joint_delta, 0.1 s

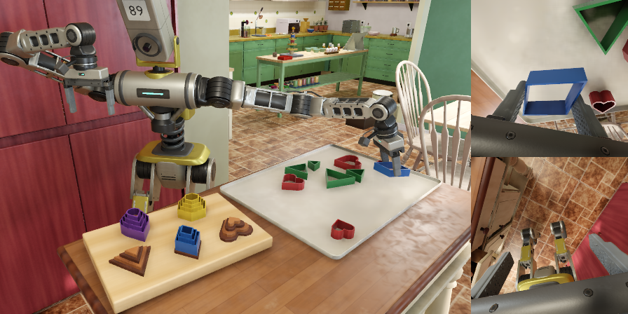R joints 127 36 -90 112 -54 98 -102, 325 -106 252, 0 0 -100, 0 -100 0, 110. L joints 129 107 -106 57 55 -90 -127, 147 807 58, -8 30 -95, -96 -27 0, 62. Torso joints 401. Base. Camera 1267 469 546, -91 -14 -40, -16 99 1

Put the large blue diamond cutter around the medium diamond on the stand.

L522511507611487428552496 B500500500
